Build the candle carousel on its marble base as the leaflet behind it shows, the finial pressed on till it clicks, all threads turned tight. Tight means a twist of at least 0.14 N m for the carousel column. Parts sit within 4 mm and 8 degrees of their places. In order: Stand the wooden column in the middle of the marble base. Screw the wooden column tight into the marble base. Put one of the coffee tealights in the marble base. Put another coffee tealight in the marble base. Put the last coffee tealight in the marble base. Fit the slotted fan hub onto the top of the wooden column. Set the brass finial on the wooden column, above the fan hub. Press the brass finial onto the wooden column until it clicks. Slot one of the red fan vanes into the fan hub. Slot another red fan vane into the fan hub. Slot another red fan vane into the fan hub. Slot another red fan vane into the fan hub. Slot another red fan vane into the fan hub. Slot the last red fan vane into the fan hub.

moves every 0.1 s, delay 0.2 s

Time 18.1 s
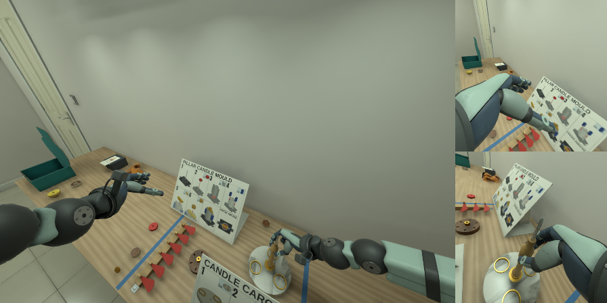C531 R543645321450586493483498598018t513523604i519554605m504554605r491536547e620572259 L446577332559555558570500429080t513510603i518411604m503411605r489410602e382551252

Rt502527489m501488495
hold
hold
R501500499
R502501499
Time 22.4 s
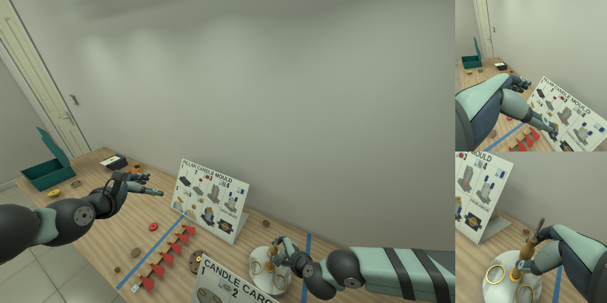C531 R543649321455586523541497591038t512514604i519565606m505565605r491535551e612571272 L446577332559555558570500429080t513510603i518411604m503411605r489410602e382551252

R503500500498480503500
R504499501499467503500
R502499503500456501500
R500499504501448501500
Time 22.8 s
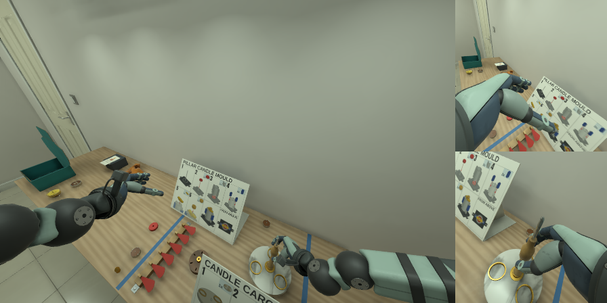C531 R544649321449585511523501597038t512513604i520565605m505564605r491534555e619574262 L446577332559555558570500429080t513510603i518411604m503411605r489410602e383551252

R498499504500445500500e488494519
R496499503500443500500e476492536
R495498502499442500500e464490548
R495498501499443500500
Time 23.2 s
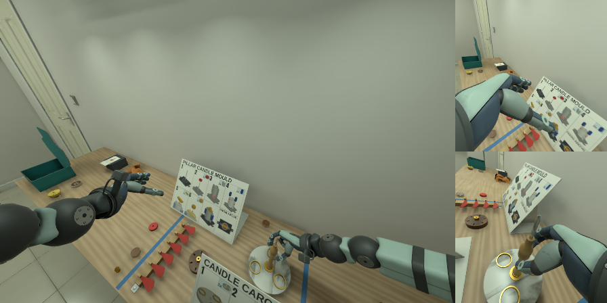C531 R544649322454585475452500588038t512513604i520565605m505564605r491534555e615571268 L446576333559555558570500429080t513510603i518411604m503411605r489410602e382551253

R494499499499443500500
R494499499500444500500
R494499498500443500500
R494499497500443500500
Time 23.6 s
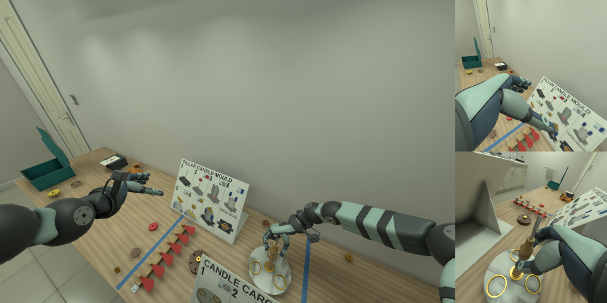C531 R543649322487585449403501525038t512513604i520565605m505564605r491534555e592567289 L446577332559555558570500429080t513510603i518411604m503411605r489410602e382551252

R494499496499444500500
R495499495499447500500
R497499495500452500500
R499499496500462500500
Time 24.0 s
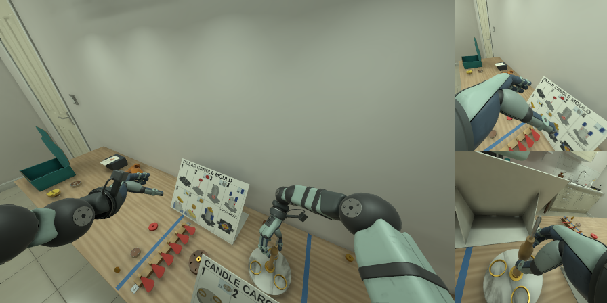C531 R543649322528585455415500448038t512513604i520565605m505564605r491534555e560567299 L446577332559555559570500429080t513510603i518411604m503411605r489410602e383551252

R499500496500473499500
R500500497500484500500
R501500498500492500500
hold
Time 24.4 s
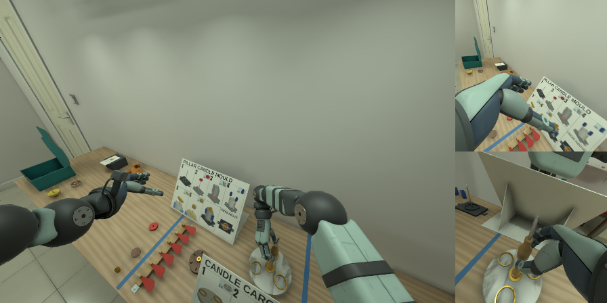C531 R543648322545585472447500415038t512513604i520565605m505564605r491534555e547566299 L446577332559555559570500429080t513510603i518411604m503411605r489410602e383551252

hold
R501499498501500500500
hold
hold
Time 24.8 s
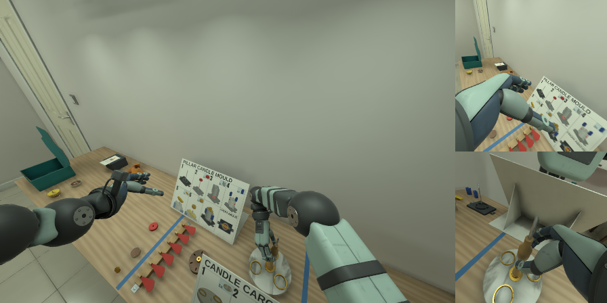C531 R543649322547584475454500411038t512513604i520565605m505564605r491534555e544566299 L446577332559555558570500429080t513510603i518411604m503411605r489410602e383551252

R500500499
hold
R502499499
R503498499
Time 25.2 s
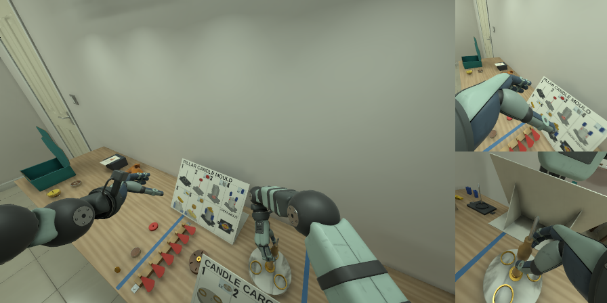C531 R543648322548585476454501411038t512513604i520565605m505564605r491534555e544566299 L446577332559555558570500429080t513510603i518411604m503411605r489410602e383551252

R503497499500500501500
R502498499
hold
hold
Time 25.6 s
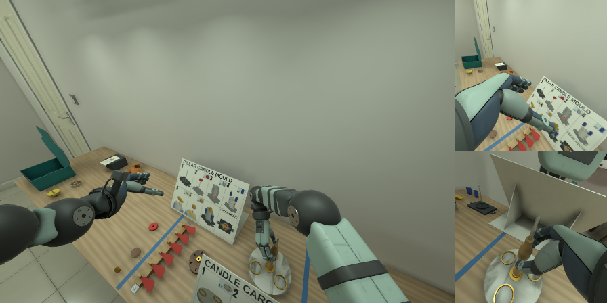C531 R543648322547585476454500411038t512513604i520565605m505564605r491534555e544565298 L446577332559555558570500429080t513510603i518411604m503411605r489410602e383551252

hold
hold
R502500498
R503500498
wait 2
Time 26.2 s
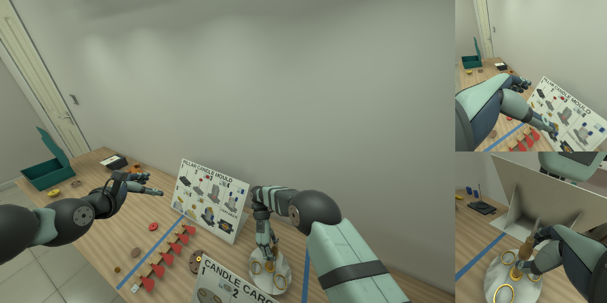C531 R544648322547585476454500411038t512513604i520565605m505564605r491534555e544565299 L446577332559555558570500429080t513510603i518411604m503411605r489410602e383551252

hold
Rt500503500i500497500m500497500
Rt500505500i500496500m500496500
Rm500496500
Rt500504500i500496500m500496500
Rt500504500m500496500
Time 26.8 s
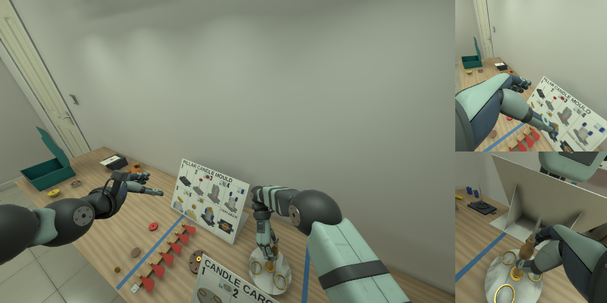C531 R544648322547585476454500411031t512517604i520562605m505561605r491534555e544565299 L446577332559555558570500429080t513510603i518411604m503411605r489410602e383551252

Rt500504500i500497500m500496500
Rt500504500i500497500m500496500
Rt500504500i500497500m500496500
Rt500499500i500497500m500501500
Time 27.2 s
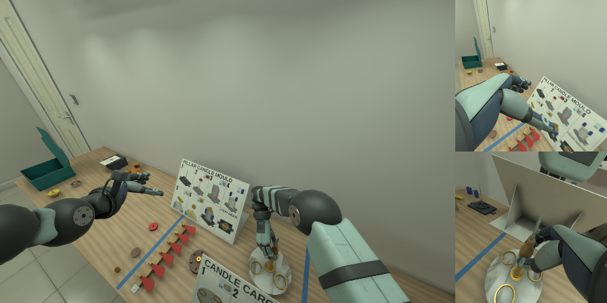C531 R544648322547585476454500411025t513520604i520558605m505557605r491534555e544565298 L446577332559555558570500429080t513510603i518411604m503411605r489410602e383551252

Ri500497501m500501500
Ri500497501
Ri500496500
Rt500505499i500497499m500498499
Rt501514497i499494498m500494498r500500498
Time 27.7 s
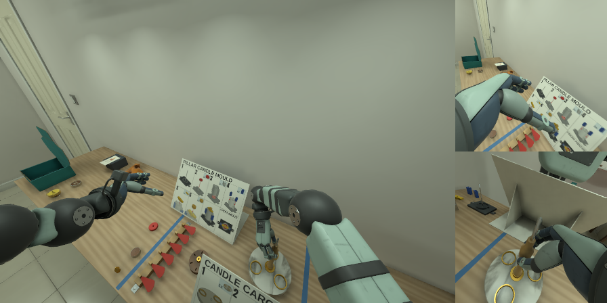C531 R544648322547585476454500411024t513519605i520555606m505557605r491534555e544565299 L446577332559555558570500429080t513510603i518411604m503411605r489410602e383551252

Rt501514497i499494498
Rt501514496i499493497m500494498r500500497
R501499499500505500500t501516495i499491497m500493497
R501499500500514500500t502518494i498490497m499492497r500500498
R502499501500525500500r500500498
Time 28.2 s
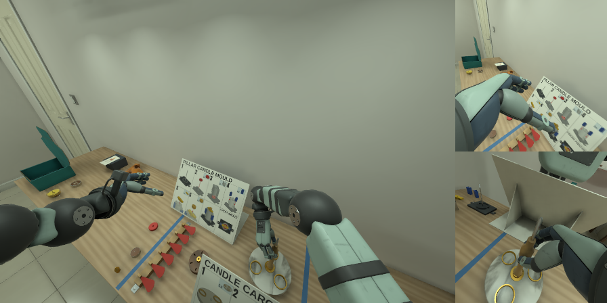C531 R544648322546585475452500412020t513522604i520554605m505556604r491534552e545565299 L446577332559555558570500429080t513510603i518411604m503411605r489410602e383551252

R503499501500535500500i498490497r500500498
R503499501500543501500r500500498
R504500501500547501500t502519494i499489496m500491497r500501498
R505500501500549500500t502517494m500492497r500501498
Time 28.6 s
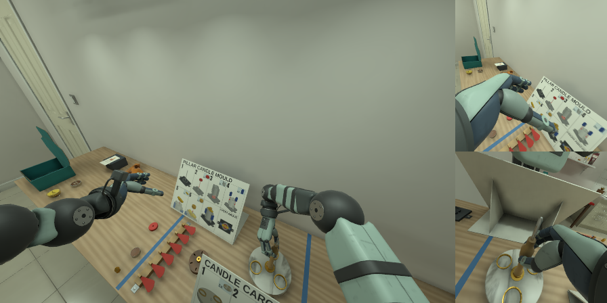C531 R544648322530585457418500443019t512523604i520554605m504555604r492534550e562567299 L446577332559555558570500429080t513510603i518411604m503411605r489410602e383551252

R505499500500550500500t502520493i498488496m500490496r500501498
R506499500500550500500t503522492i498487496m500489496e572505468
R506499499500550500500t503525491i497486495m500488495r500501499
R506500498501550500500r500501499
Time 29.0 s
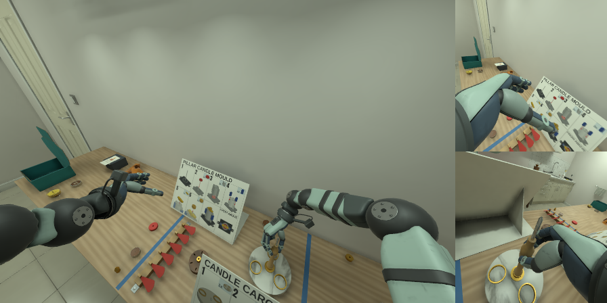C531 R544649322494585447401500511019t512523604i520554605m505556604r491535548e591567290 L446577332559555558570500429080t513510603i518411604m503411605r489410602e383551252

R506500498501551500500m500487495
R506500497501550500500i498485494
R505500497501550500500
R505500496500550500500
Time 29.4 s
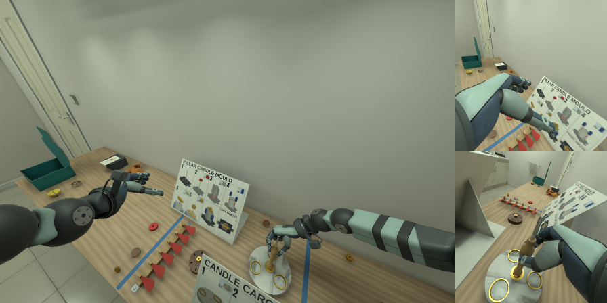C531 R544649322461585464432500573018t512524604i520555605m505556605r491536547e614571271 L446577332559555558570500429080t513510603i518411604m503411605r489410602e383551252

R504500496500551500500
R503500496501549500500e509510485
R503501495501546500500e499506503
R502501496500538500500e490498518
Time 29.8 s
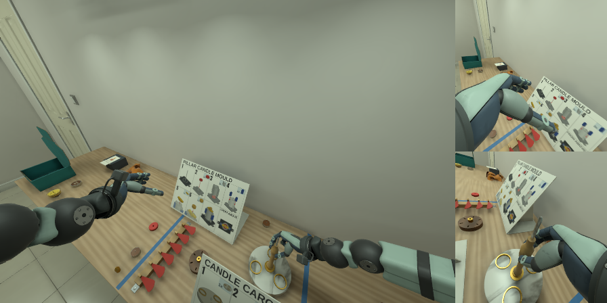C531 R544649322448585498496500600018t513524604i521554605m506556605r491536547e621575260 L446577333559555558570500429080t513510603i518411604m503411605r489410602e383551253

R501501496500529500500
R501500497501518500500
R502500497501510500500
hold
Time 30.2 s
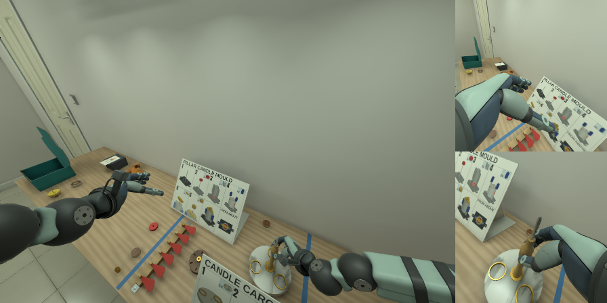C531 R544649321451585521539500592018t513524604i521554605m506555605r491536547e617574267 L446577332559555558570499429080t513510603i518411604m503411605r489410602e383551252

R502500497500501499500
hold
hold
hold
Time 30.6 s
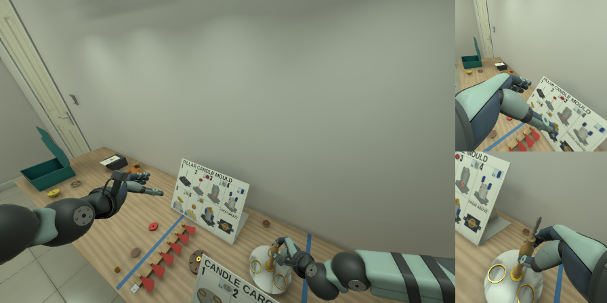C531 R544649321452585523543499590018t513524604i521554605m506555605r491536547e615573269 L446577332559555558570500429080t513510603i518411604m503411605r489410602e383551252

R502500497t501513497i498492498m499494498
Rt500499500i500499500m500499500
Ri500501500m500501500
hold
Rt500500499i500500499m500501500
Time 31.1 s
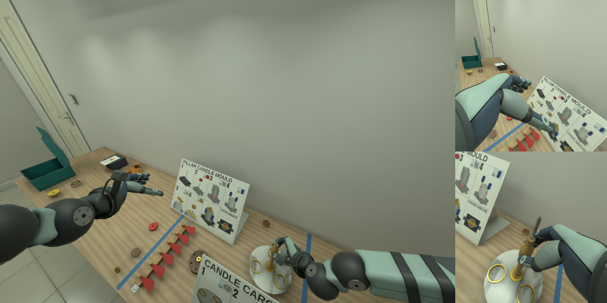C531 R545649321453585523543499590021t514522605i521555606m505556605r491536547e615573269 L446577332559555558570500429080t513510603i518411604m503411605r489410602e383551252

Rt500499500i500500499m500501500
Rt500495500i500504500m500505500
Rt499492500i499508500m500508500r500499504
Ri498508500
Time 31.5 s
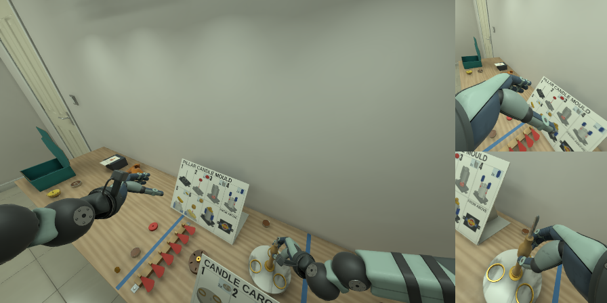C531 R545649321453585523542499591023t514521604i522558605m506557605r491536547e615573269 L446577332559555558570500429080t513510603i518411604m503411605r489410602e382551252

Ri499504500r500500505
Rt500499500i499501500r500499505
hold
R500500500499495500500r500499503
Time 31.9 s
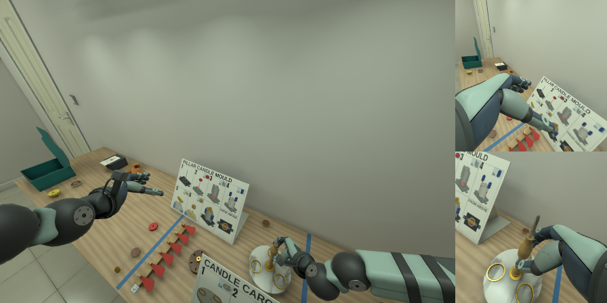C531 R545649321453585523542499591038t513514604i520565605m506565605r491535551e615573269 L446577332559555558570500429080t513510603i518411604m503411605r489410602e382551252

R501500500499487500500
R502499501499474500500
R503499502499462500500
R502498503500453500500
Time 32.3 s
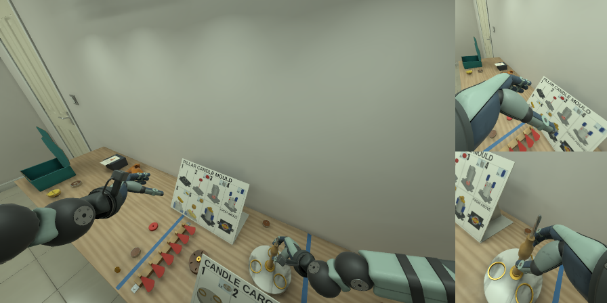C531 R545649321450585515530500595038t513514604i520565605m506565605r492534555e619574263 L446577332559555558570500429080t513510603i518411604m503411605r489410602e383551252

R500499504500447500500
R497499504500444500500e484493527
R496499503499443500500
R495498501499443501500
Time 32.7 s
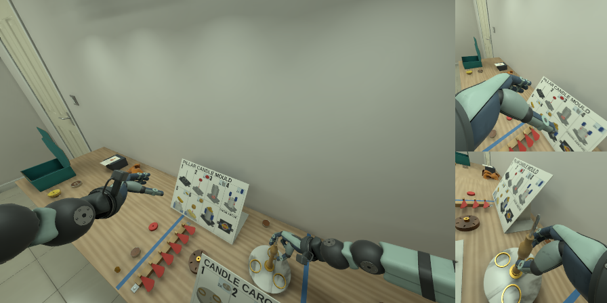C531 R545649322450585485473501596038t513514604i520565605m506565605r492534555e619573262 L446577333559555559570500429080t513510603i518411604m503411605r489410602e382551253

R495498500499444501500
R495499499500444500500
R494498499500444500500
R494498498500444500500
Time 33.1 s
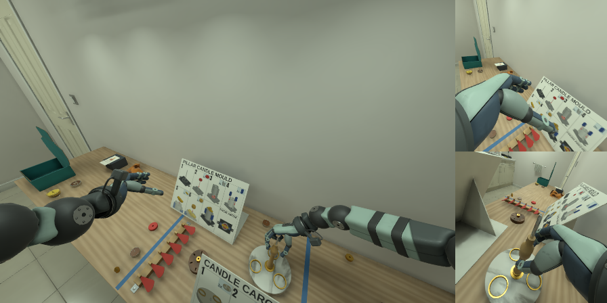C531 R545649322476585453412501547038t513514604i520565605m506565605r492534555e604569280 L446576332559555558570500429080t513510603i518411604m503411605r489410602e382551252

R494499497500443500500
R495499496500445499500
R496499495500449499500
R497498495500457500500
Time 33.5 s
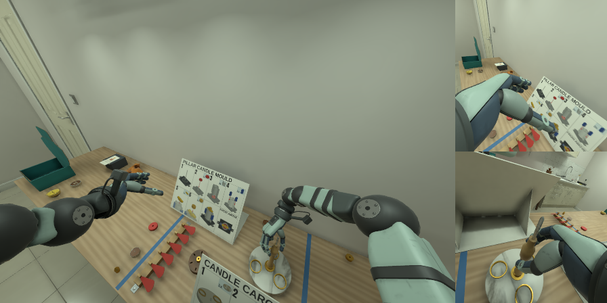C531 R544648322517585451405500468038t513514604i520565605m506565605r492534555e573566297 L446577332559555559570500429080t513510603i518411604m503411605r489410602e383551252

R499499496500468500500
R501500497500479500500
R501500498500489500500
R501500498500495500500
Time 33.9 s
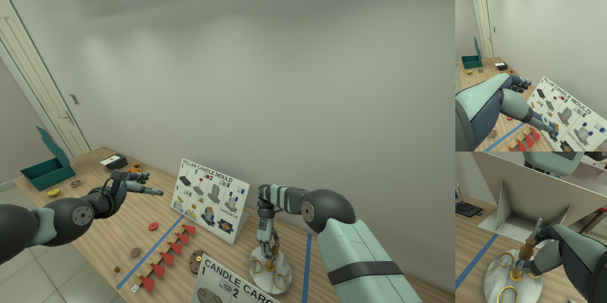C531 R544648322544585471444501417038t513514604i520565605m506565605r492534555e548565299 L446576332559555559570500429080t513510603i518411604m503411605r489410602e383551252

hold
hold
hold
R500499500
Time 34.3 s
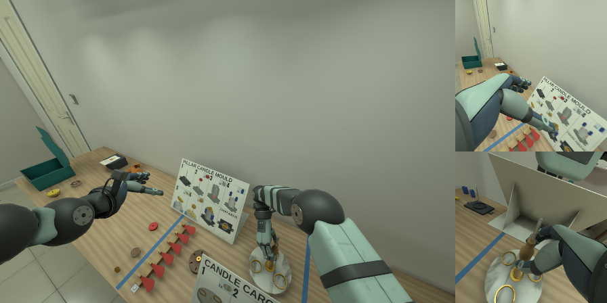C531 R544648322546585474451501413038t513514604i520565605m506565605r492534555e546565299 L446577332559555558570500429080t513510603i518411604m503411605r489410602e383550252

R500499502
R501499501499500500500
hold
hold
hold
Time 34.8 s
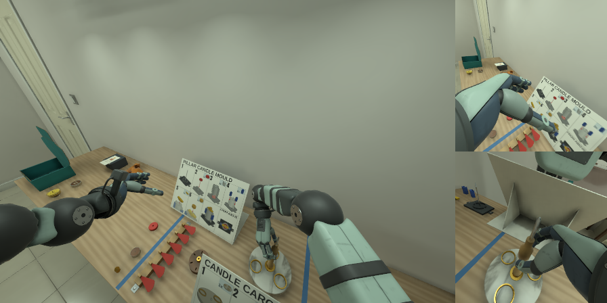C531 R544648322546585474450500413038t513514604i520565605m506565605r492534555e546566299 L446576332559555558570500429080t513510603i518411604m503411605r489410602e383551252

Rt500503500i500496500m500497500
Rt500504500i500495500m500495500
Rt500504500i500495500
Rt500504500i500495500m500495500
Ri500495500m500495500
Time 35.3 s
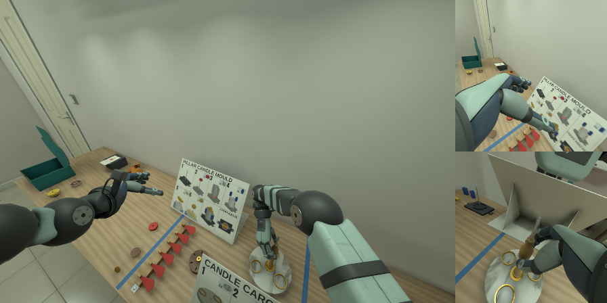C531 R544648322546585473450500413032t513517604i520561605m506562605r492534555e546566299 L446576332559555558570500429080t513510603i518411604m503411605r489410602e383551252

Rt500503500i500495500m500495500
Rt500503500i500494500m500495500
Rt500503500i500496500m499500500
Rt500499501i500498500m500499500
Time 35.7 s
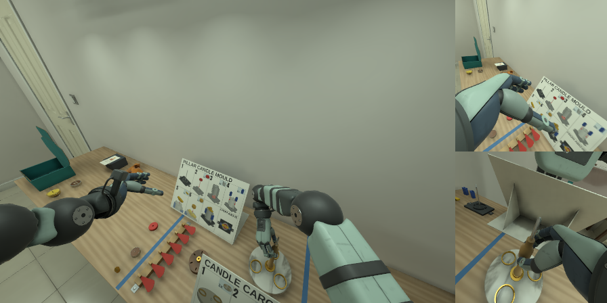C531 R544648322546585473450500413023t513520604i520556606m506556605r492534555e546566299 L446576332559555558570500429080t513510603i518411604m503411605r489410602e383551252

Rt500509498i499494498m500495498r500500499
Rt501520494i498489496m500490496r500500497
hold
R501500500500505500500t502519494i498489496m499490496
R501499500500514500500r500500498
R502499501501525500500r500500498
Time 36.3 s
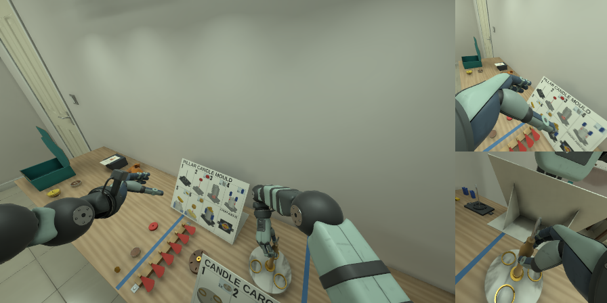C531 R544648322546585472449500414019t513523604i520554605m505555605r492534552e546567299 L446576332559555558570500429080t513510603i518411604m503411605r489410602e383551252

R503500502501535500500t502521493i499488496m500490496r500500498
R504500502500543500500t502523491i499487495m500489495r500500498
R505499502500548500500t503525490i498486495m500488495r500501498
R505499501500550500500r500501498
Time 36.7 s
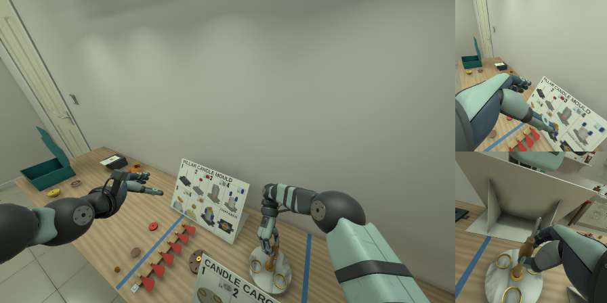C531 R544648323533585458421501439019t513523604i520554605m505555605r492534550e557567300 L446576332559555558570500429080t513510603i518411604m503411605r489410602e383551252

R506499500500551501500r500501498
R506499499500551501500e575508466
R506499499500551500500
R506499498500550499500
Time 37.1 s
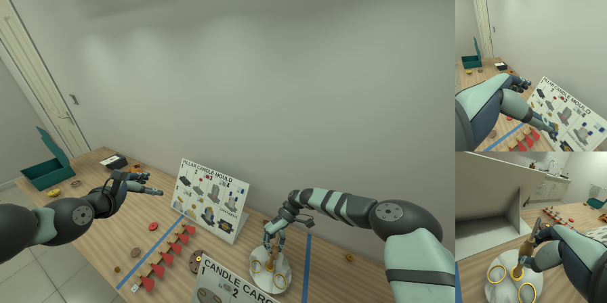C531 R544648323492585447401500515019t513523604i520554605m506555605r492535548e592568289 L446577332559555558570500429080t513510603i518411604m503411605r489410602e383551252

R505499497501551500500
R505500497501551500500
R505500496501551500500
R504500496500551500500
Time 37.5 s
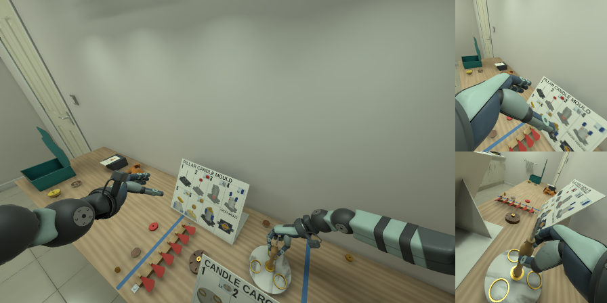C531 R544649322460585466435500576019t513523604i520554605m506555605r492535547e615573270 L446577332559555558570500429080t513510603i518411604m503411605r489410602e382551252

R503500495500551501500e515510474
R502500495501550501500e506508489
R501501495500547500500e495504509
R500500496500538500500
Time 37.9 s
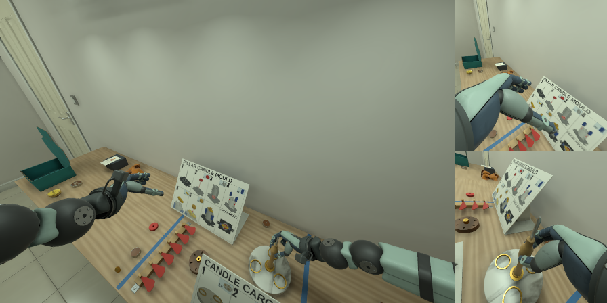C531 R544649322447585501501500600019t513523604i520554605m506555605r492535547e621577259 L446577333559555558570500429080t513510603i518411604m503411605r489410602e383551253

R500500497500528500500
R500500498501517500500
R501499498501509500500
R501499498500504500500
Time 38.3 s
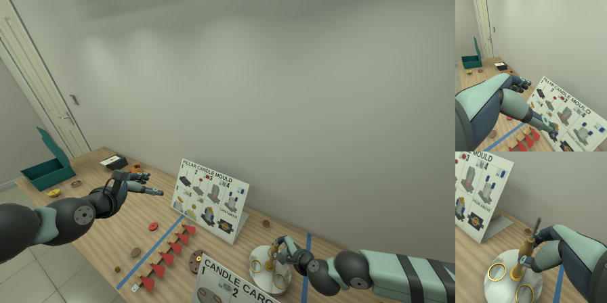C531 R544649322452585521541500591019t513523604i520554605m506555605r492535547e617575267 L446577333559555558570500429080t513510603i518411604m503411605r489410602e383551253

hold
hold
hold
Rt501513497i499493498m499493498
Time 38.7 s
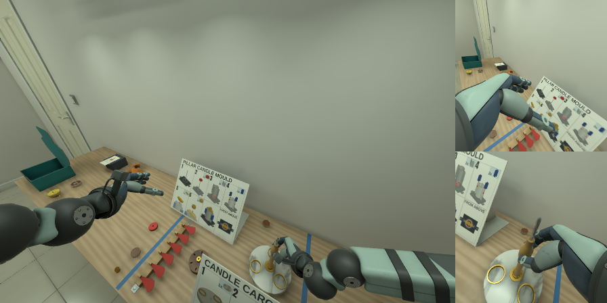C531 R544649322454585524546500589019t513522604i520554605m506555605r492535547e614574271 L446577332559555558570500429080t513510603i518411604m503411605r489410602e383551252

Rt500499500i500499500m500499500
Ri500501500m500501500
R501500499
Rt500500499i500501500m500501500
Ri500501500m500501500
Rt500496500i500506500m500505500
Rt499492501i500509500m500508500r500499504
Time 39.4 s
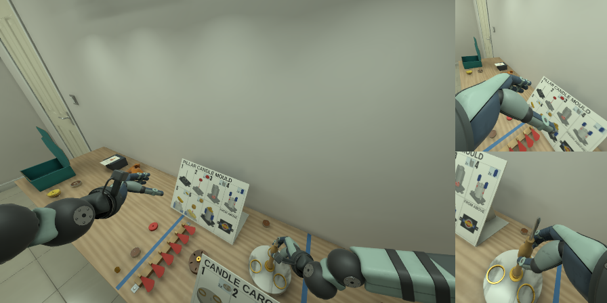C531 R544649322453585524546500589023t513520604i520556606m506556605r492535547e614574271 L446577332559555558570500429080t513510603i518411604m503411605r489410602e382551252

Rr500498505
Rt500497501r500498505
Rm499502500r500500504
Rt500501500r500500503
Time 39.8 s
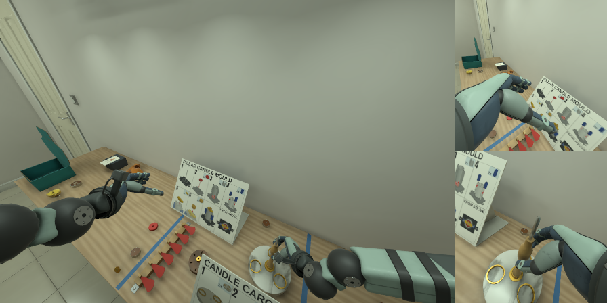C531 R544649322453585524546500589039t512513605i520565606m506564605r492533552e614574271 L446577332559555558570500429080t513510603i518411604m503411605r489410602e382551252

R500500499500496501500
R501500499500488501500
R502500500499476500500r500500501
R502499502500463500500
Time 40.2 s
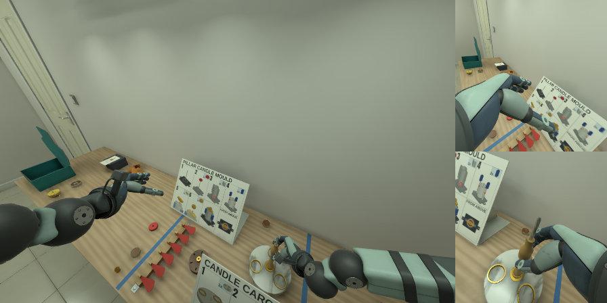C531 R545649322451585520539501592038t513514605i520565606m505565605r492533555e617575267 L446577332559555558570500429080t513510603i518411604m503411605r489410602e383551252

R501498504501453500500
R501498504501447500500
R499498504500446500500
R497499503499444500500e475492539
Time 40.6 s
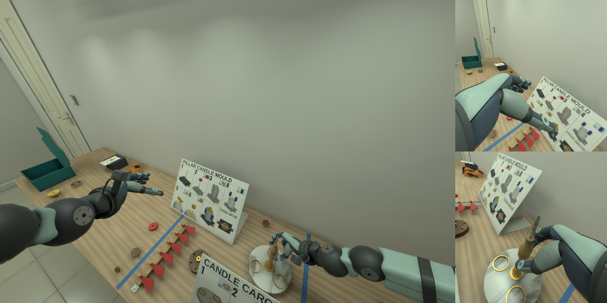C531 R544649323448585489479500598038t513514605i520565606m505565605r492534556e620576260 L446577333559555559570500429080t513510603i518411604m503411605r489410602e382551253

R495499502499443500500
R495498501499443500500
R495498500499443500500
R494498499500443500500
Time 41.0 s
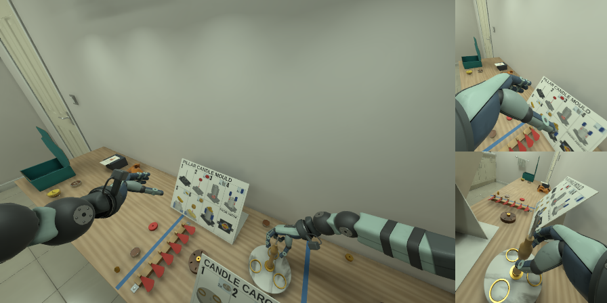C531 R544649323468585458421501561038t513514605i520565606m505565605r492534556e612572272 L446576332559555558570500429080t513510603i518411604m503411605r489410602e382551252

R493498498500444500500
R494498497500444500500
R495499496499445500500
R496499496499448500500
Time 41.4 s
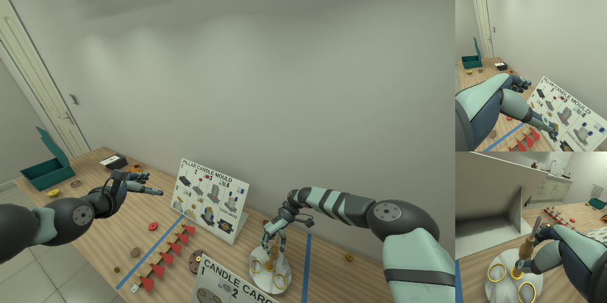C531 R544648323509585448401501485038t513514605i520565606m505565605r492534556e583567293 L446576332559555559570500429080t513510603i518411604m503411605r489410602e383551252

R497499496500455500500
R498499496500466500500
R500500496500478500500
R501500497500488500500
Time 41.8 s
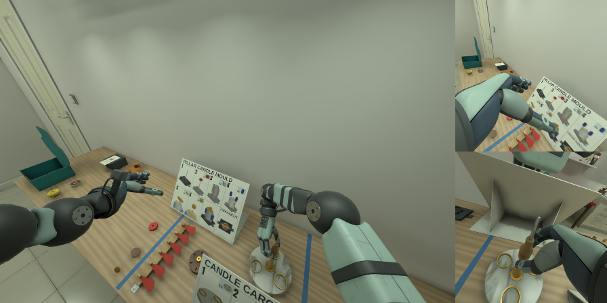C531 R544648323542584467437500422038t513514605i520565606m505565605r492534556e551567299 L446576332559555559570500429080t513510603i518411604m503411605r489410602e383551252

hold
R501500499500498500500
hold
hold
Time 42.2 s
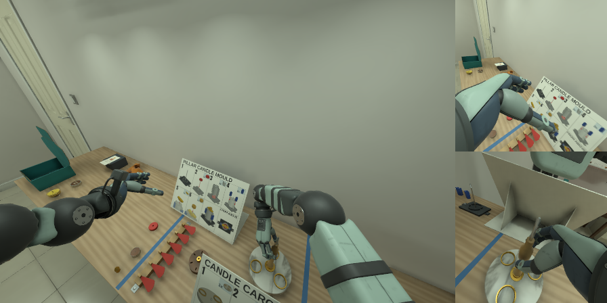C531 R544648322545584471446500416038t513514605i520565606m505565605r492534556e547567299 L446576332559555558570500429080t513510603i518411604m503411605r489410602e383550252

hold
Rt500504500i500496500m500497500
Rt500505500i500494500m500495500
Rt500505500i500494500m500495500
Rt500505500i500494500m500495500
